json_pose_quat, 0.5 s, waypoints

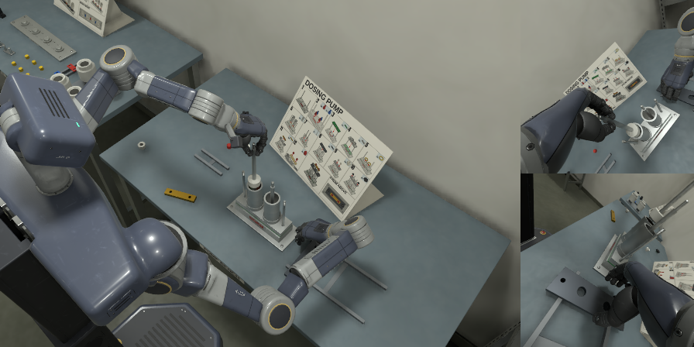R 497 -319 924, 0 0 -100, -4 100 0, 68, tips 15 5 125, 21 88 126, 4 88 125, -12 89 122, -28 91 109. L 502 -82 1191, 0 0 -100, -94 34 0, 3, tips 16 -37 124, 24 -55 126, 7 -56 125, -10 -43 56, -22 -42 51. Base. Camera -69 -629 2123, 45 41 -79, 67 -74 0
{"right": {"position": [0.497, -0.319, 0.924], "rotation": [0.001, -0.021, 1.000, 0.001], "gripper": 0.068, "thumb": [0.015, 0.005, 0.125], "index": [0.021, 0.088, 0.126], "middle": [0.004, 0.088, 0.125], "ring": [-0.012, 0.089, 0.122], "little": [-0.028, 0.091, 0.109]}, "left": {"position": [0.502, -0.082, 1.191], "rotation": [0.003, -0.574, 0.819, 0.001], "gripper": 0.003, "thumb": [0.016, -0.037, 0.124], "index": [0.024, -0.055, 0.126], "middle": [0.007, -0.056, 0.125], "ring": [-0.010, -0.043, 0.056], "little": [-0.022, -0.042, 0.051]}, "base": [0.000, 0.000, 0.000]}

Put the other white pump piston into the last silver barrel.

{"left": {"position": [0.502, -0.083, 1.179], "gripper": 0.000, "thumb": [0.017, -0.048, 0.121], "index": [0.022, -0.048, 0.124], "middle": [0.006, -0.050, 0.122], "ring": [-0.010, -0.044, 0.055], "little": [-0.021, -0.041, 0.052]}}
